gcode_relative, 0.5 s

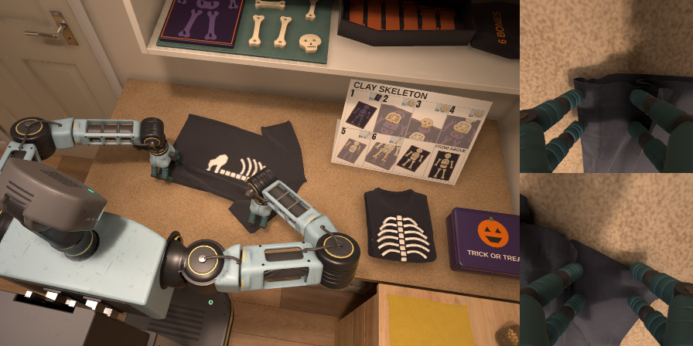R 349 -306 27, 0 0 -100, -99 15 0, 45, tips 18 -31 131, 19 31 131, -19 31 131, -19 -31 131. L 448 39 26, 0 0 -100, 100 -10 0, 45, tips 19 31 131, 19 -30 131, -19 -31 131, -19 31 131. Base. Camera -107 -388 1164, 47 9 -88, 19 -98 0

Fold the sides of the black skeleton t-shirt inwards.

T1 G91 G1 X-0.9 Y1.3 Z-3.3 A0.0 B0.0 C0.0 S45.8
T2 G91 G1 X-0.5 Y-0.8 Z-3.5 A0.1 B0.1 C0.3 S45.5
